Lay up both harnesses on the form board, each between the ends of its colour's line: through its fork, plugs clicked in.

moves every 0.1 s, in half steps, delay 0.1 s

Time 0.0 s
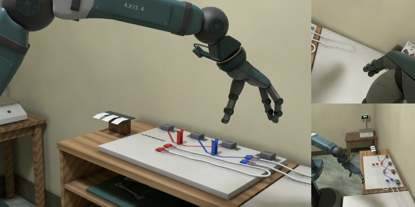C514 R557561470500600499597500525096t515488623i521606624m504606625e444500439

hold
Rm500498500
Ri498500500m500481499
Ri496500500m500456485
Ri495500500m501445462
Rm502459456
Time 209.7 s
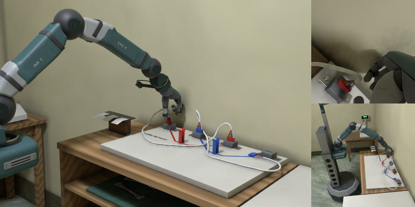C514 R522607636511599489570500571020t516523606i517571608m506543574e433515575

hold
R494518504
R489534508500498500500
R490538511
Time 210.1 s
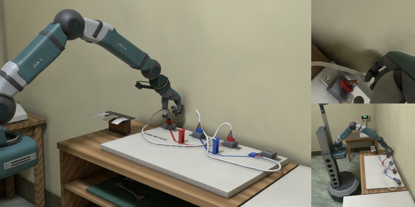C514 R521610636511599489570500571020t516523606i517571608m506543574e433515575

R491530509500498500500
R495516506
hold
hold
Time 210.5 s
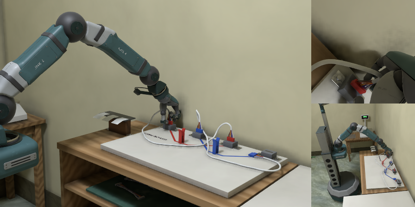C514 R520615638511599489569500572020t516523606i517571608m506543574e434517577

Rt501505500i501495500
hold
Ri501495500
Ri500495500
Rt500501500i500495500
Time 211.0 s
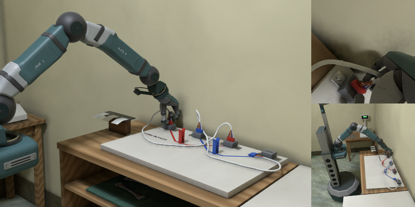C514 R520615638511599489569500572014t517527606i518567608m506543574e434517577

Rt500502500i500495500
Rt500503500i500495500
Rt500504500i500495500
Rt501504500i501495500
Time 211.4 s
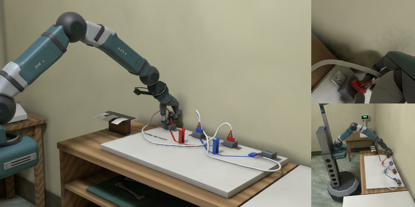C514 R520615638511599489569500572007t517529606i518560608m506543574e434517577

Rt501504500i501495500
Rt500503500i500499499
Rt500503500i500500499
Rt500503500
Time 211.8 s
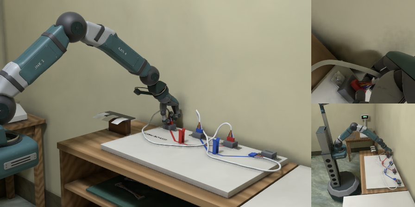C514 R520615638511599489569500572001t518534606i519557609m506543574e434517577

Rt500501499i501497499
Rt501509494i502488493m500500498
Rt502517488i504481487m500500497
R498500499t503521486i505478483m500500497
Rm500500497
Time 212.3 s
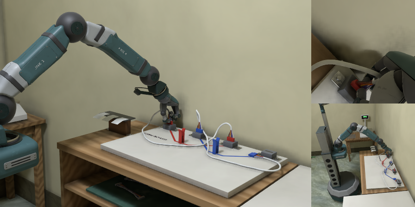C514 R520615638511599489569500572000t518537605i519556608m506543572e434517577

Rt503522486i505477483m500500497
Rm500500497
Rt503522485i505477482m500500497
Rm500500497
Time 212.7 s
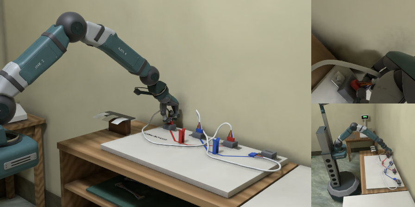C514 R520615638511599489569500572000t518537606i519556609m506543568e434517577

R499508497
R499516497i505477481m500500497
R498522499
R496526498
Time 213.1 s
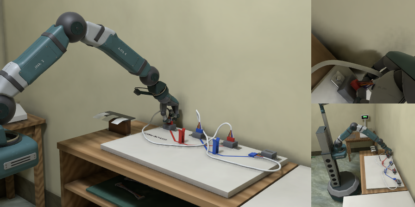C514 R520615638512599489569500572000t518537606i519556609m506543565e434518577

R496526498t503521486m500501499
hold
hold
R496518498
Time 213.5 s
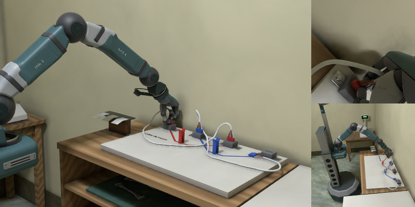C514 R520615638512599490569499572000t518537605i519556608m506544563e434518577

R496510498
R496504498
R496498498
R496496498
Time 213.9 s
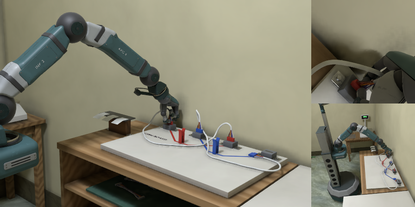C514 R520615638511599489569500572000t518537605i519556608m506544563e434518577

Rt503521484
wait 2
Rt501512493i502487492
Rt500499500i500499500
Rt499497500i499502500
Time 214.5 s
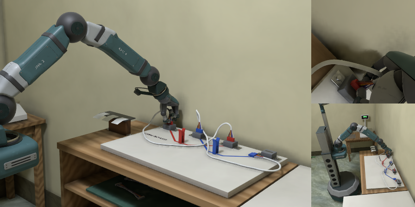C514 R520615638511599489569500572000t518538606i520556609m506544563e434518577

Rt500495501i499504500
Rt500489500i499511498m500499503
Rt499488500i498516498m500500506
Rt499490500i498511499m500499507
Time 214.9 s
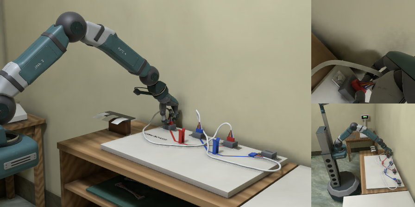C514 R519615638511599489569500572010t518530606i518564608m506544565e434517577

Rm500500506
Ri500499500m500500505
Ri500499500
R504488495m500500502
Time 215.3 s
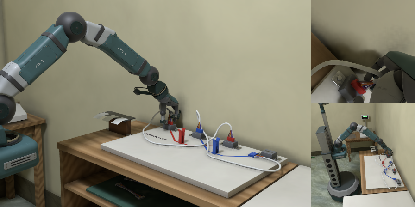C514 R519615638511599489569500572020t517522606i517572608m506543572e434517577

R509468491500502500500
R512446484500504500500m500500501
R514428476501504498500
R518428462499504497500t500499500i500501500
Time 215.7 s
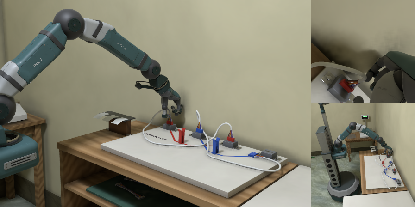C514 R521607635511599489570500571020t517522606i517572608m506543574e433515575

R526436446497504496500
R538450432494502495500
R550464415491500491500
R559476406489500490500
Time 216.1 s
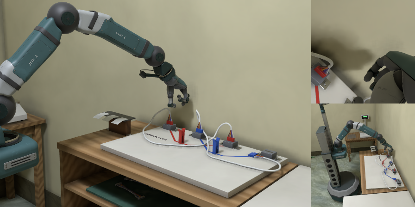C514 R528594623514598486572500570021t517522606i517572608m506544574e430510568

R563480406490500488500
R567484408488500488500
R571490412488498488500
R576500417486498487500
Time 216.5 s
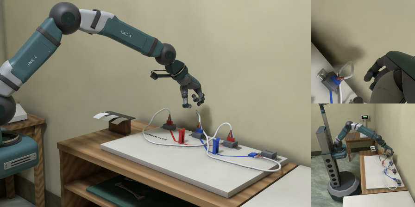C514 R540590606522595479572499570022t517522606i517572608m506544574e433510562

R581508419487496485500
R583512420485496484500
R584514423485496484500
R583514425485496484500
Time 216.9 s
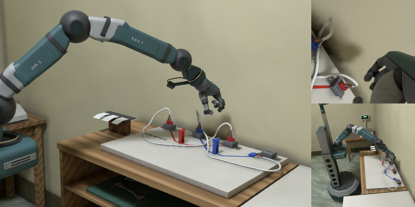C514 R559591586533589469570499572022t517522606i517572608m506544574e441516558

R580516426485496484500
R574522434486496487500
R561534447488498488500
R545546466493498492500
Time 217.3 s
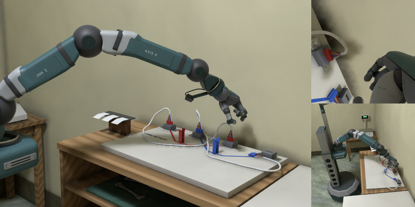C514 R576595571542582461568500573022t517522606i517572608m506544574e451526554

R528558483
R519566493
R515568496
R510552498
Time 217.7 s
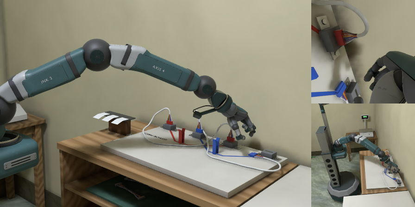C514 R582608568544580459568500574022t517521606i517572608m506544574e458537553

R504526500500500500500
R500506500
hold
hold
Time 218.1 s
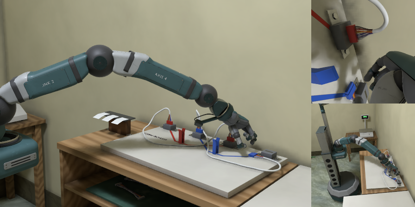C514 R583613567544580459568500574022t517521606i517572608m506544574e460541553

R506520496
R512538494
R512540494500502500500
R506526496
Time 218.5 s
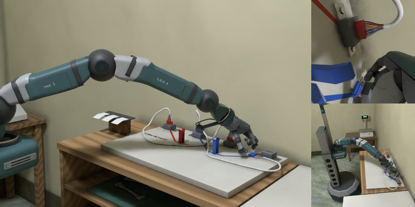C514 R585618567544580459568501573022t517521606i517572608m506544574e461544553

R502514496
hold
hold
Rt500505500i500495500
hold
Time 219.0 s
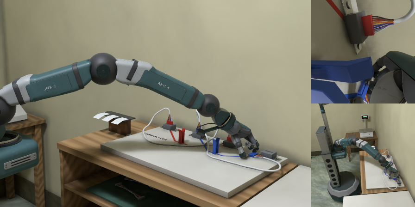C514 R585621566544580459568500573021t517522606i517572608m506544574e462547553

hold
Ri500495500
Rt500501500
Rt500502500i500495500
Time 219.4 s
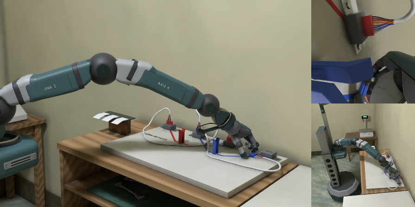C514 R585621566544580459568500573014t517526606i517567608m506544574e462547553

Rt500499500i500499500
Rt500501499i500498499m500500499
Rt501503498i501496498m500500497
hold
Rt500504499i501495499m500500497
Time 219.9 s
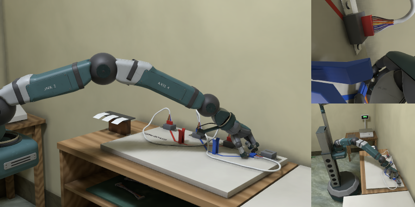C514 R585621566544580459568500573013t517527606i517565608m506544573e462547553

Ri501495498m500500497
Rm500500497
Rm500500497
hold
Rm500500497
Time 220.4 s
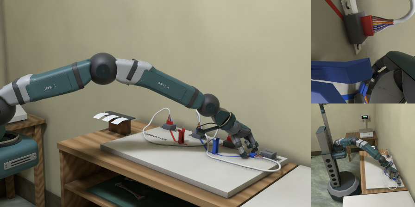C514 R585621566544580459568500573013t517527607i518566608m506544568e462547553

R495502496
R489502490m500500497
R488500488500502500500
R490500488t500502499i500496499
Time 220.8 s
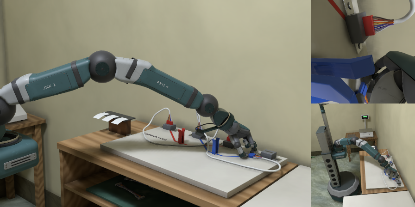C514 R584621565544580458569500573013t517527607i518566608m507544565e462545552

R492500494t500501500i500499500m500500501
Rt500499500i500501500
Rt500496501i500503500
Rt500495500i500505500
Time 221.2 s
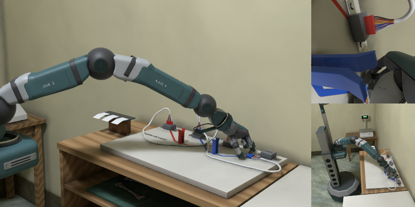C514 R582621564543580458569500572013t517527607i518566608m506544565e461543552

hold
hold
hold
R503500499
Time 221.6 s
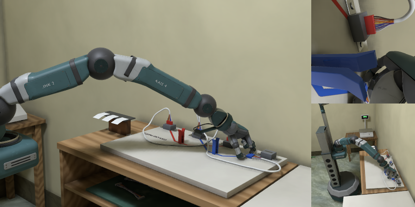C514 R582621564543580458569500572020t517522607i517570608m506544565e461543552

R507502495
R509504491500502500500
hold
R502504496i499501500
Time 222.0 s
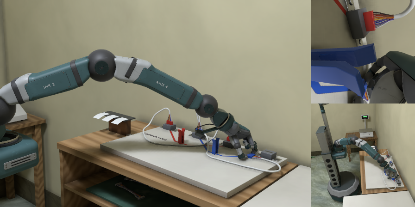C514 R584621563543580458570500572020t517522607i517571608m506544565e462544551

Rt500505500i500496500m500500509
Ri500495500
hold
Rt501503500i501495500
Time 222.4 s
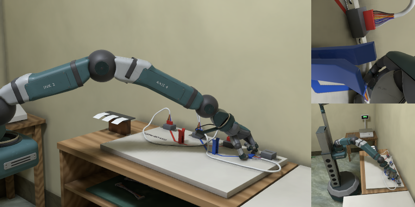C514 R584621563543580458570500572015t517525607i517568607m507543572e462545551

Rt500498500i500499500
Rt500500499i500497499m500500498
Rt500502498m500500497
Rm500500497
Rt501504499i501496499m500500497
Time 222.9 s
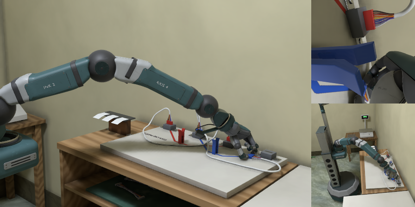C514 R584621563543580458570500572014t517526606i517566607m507544572e462545551

Ri501495499m500500497
Rm500500497
R500500500t500505499i501494498m500500497
R499490497500502500500t500508497i502490496m500500497
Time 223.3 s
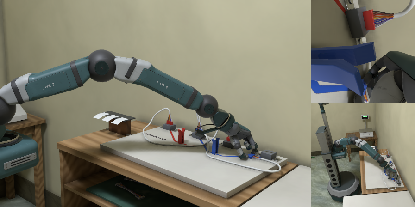C514 R584621563543580458570500572013t518527606i518566608m507544568e462545551

R498478490504506502500i502491496m500500497
R497468479518520509500t500504498i501494497m500500497
R497468470531534515500t499503499i500495498
R496470462536542517500m500501498
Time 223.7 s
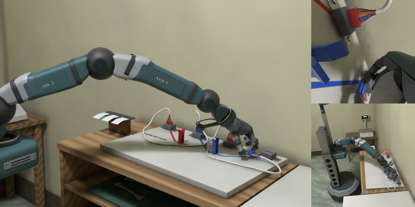C514 R583616560536585462577497564013t518527606i518566608m507544564e461543550

R494474462537546520500
R491478460537548520500
R489482459535548519500
R486484460532548520500
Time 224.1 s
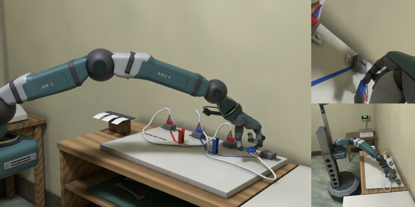C514 R581612553515596477593495538013t517527606i517566608m507545563e462543546

R482488460532550520500
R480490459531552519500
R479488461530552521500
R477490465528552520500
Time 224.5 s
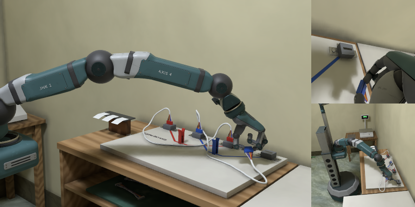C514 R576609545494600503600506496013t517527606i517566608m507545563e462544542

R475494465525552521500
R473494469525554521500
R470496474524556520500
R468496478521556521500
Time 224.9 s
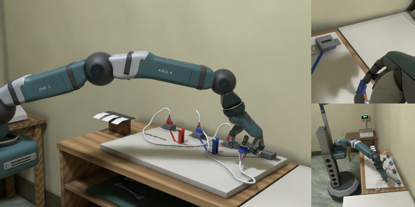C514 R570607539485595527589525461013t517527606i517566608m507545563e462545538

R465496481520556523500
R466498483518556522500
R463498484516556521500i501494497
R462498486514556522500
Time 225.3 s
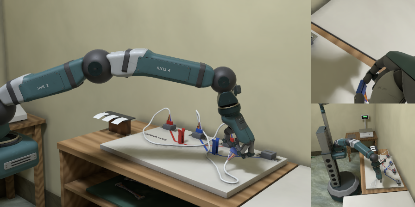C514 R563606536486587547560545434013t517527606i517566608m507545563e461543535

R461498490511556523500
R460500496508556524500i501493497
R455502501507558523500i501494497
R454504504504558524500t500504498i502493496
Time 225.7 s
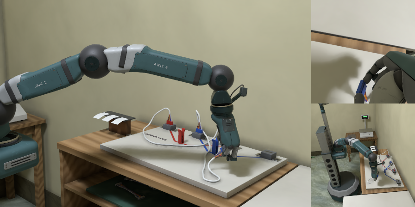C514 R554606535495581558520558421013t517527607i517566608m507545563e460539534

R452504508501556525500t500505498i502492496
R452506512499556526500t500506498i502491496
R451506514496556527500t500507497i501490495
R451504514493554528500t500509497i501489495
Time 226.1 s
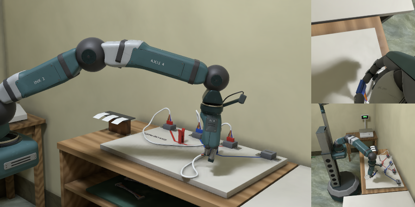C514 R544607537506580559475559423013t517527607i518566608m507545563e457534536

R455504514490550524500
R473504509493532514500
hold
Rt500507497i502491495
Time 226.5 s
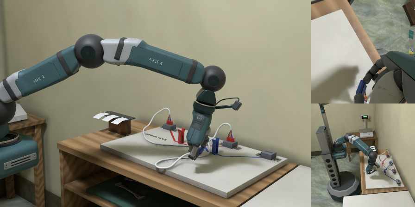C514 R537608539512584553446550432013t517527607i517566608m507545563e456532537

R500500500t499504499i501493497
R497502501498502504500t499502499i501495497
R497510501495520511500
R496522503489538519500m500500501
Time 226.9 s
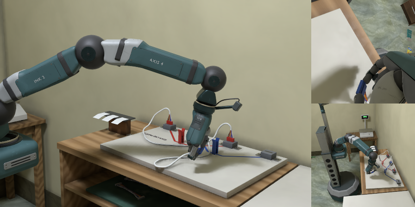C514 R537608539511585552443548434014t517527607i517566608m507545563e456533538

R496528505485546522500t500501499i501496498
R496528505483544521500m500500502
R497526501486534515500
R501526498489524513500t499501499m500499502
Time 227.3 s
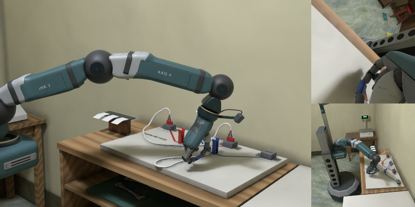C514 R536614539512592538418531452014t517527607i518566608m507545564e462543539

R502524496494514508500
R502524496496508503500i500497499m500500501
R501512498497504501500t500501500i500499500m500501500
R500504500t500499500i500501500m500501499
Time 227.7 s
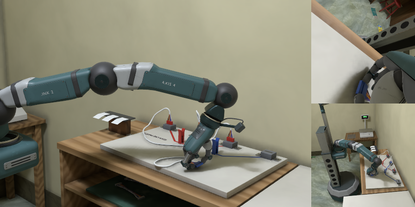C514 R536619538512594533412525459014t517527606i517566608m507544566e465552539

Rt500496500i500503500
Rt500494500i500505499
Ri499505500m500499504
Rt500498500m500499505
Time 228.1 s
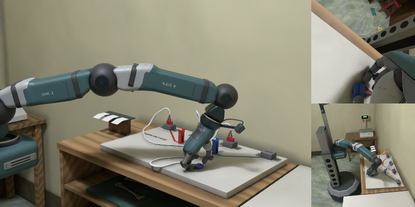C514 R536620538511594532412525459021t517522607i517570607m507545565e465553539

Rm500500506
Rm500500505
Rm500500504
hold
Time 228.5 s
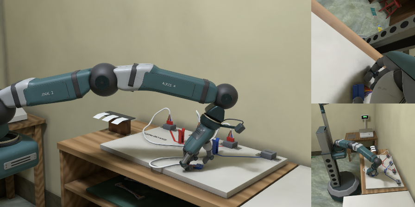C514 R536620538511594532412525459022t517521607i517572608m507544572e465553539

hold
R499476497501496498500t500499500i500502500
R499454497504490495500
R496454498513470486500
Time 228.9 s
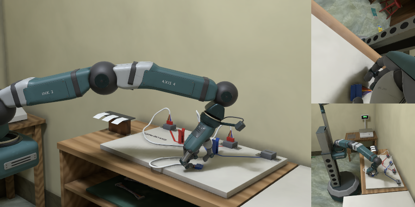C514 R536616538512593534413526458023t517521607i517573608m507544574e465552539

R496468498520450476500
R495472497523438471500
R496474498521434470500
R497478501517432470500
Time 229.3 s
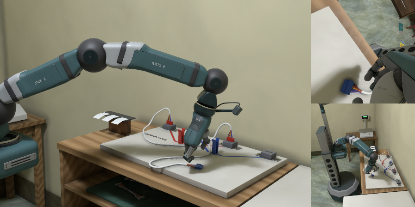C514 R536610538512586549435544438024t517520607i517574608m507544574e458535538

R499480502512430470500
R499482502508430470500
R499486502503428470500
R499490502501428471500
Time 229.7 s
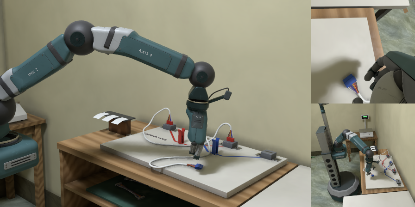C514 R535605539499580560491560421024t517520607i517574608m507544574e449523537

R499494502495428473500
R500498504493430474500
R500502504489430472500
R498502504484430472500
